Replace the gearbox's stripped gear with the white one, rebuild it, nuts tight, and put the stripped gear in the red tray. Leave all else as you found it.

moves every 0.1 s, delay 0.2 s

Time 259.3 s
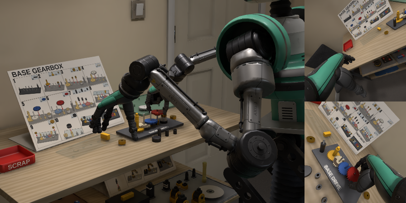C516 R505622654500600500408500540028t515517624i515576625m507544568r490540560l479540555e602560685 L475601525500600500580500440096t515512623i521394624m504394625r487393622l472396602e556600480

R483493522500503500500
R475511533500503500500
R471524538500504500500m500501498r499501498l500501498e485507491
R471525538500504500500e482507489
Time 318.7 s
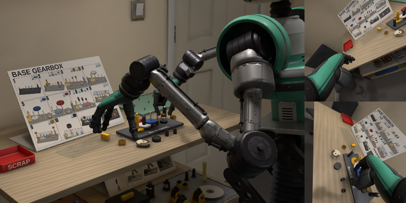C516 R513626631500600500400500501013t515527624i515567626m507543574r490540566l479539559e602564685 L475601525500600500580500440096t515512623i521394624m504394625r487393622l472396602e555600480

R500515500
R500505500
hold
hold
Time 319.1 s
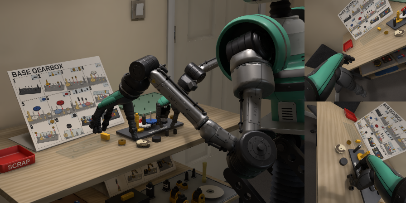C516 R513633631500600500400500501013t515527624i515567626m507543574r490540566l479539559e603568684 L475601525500600500580500440096t515512623i521394624m504394625r487393622l472396602e555600480

R500506501
R501512501500499500500
R501514501
R500512500
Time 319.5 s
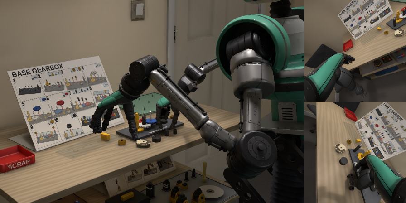C516 R514636631500600500400500500013t515527624i515567626m507543574r490540566l479539559e603569684 L475601525500600500580500440096t515512623i521394624m504394625r487393622l472396602e555600480

R500508500
hold
hold
Rt500502500i500496500
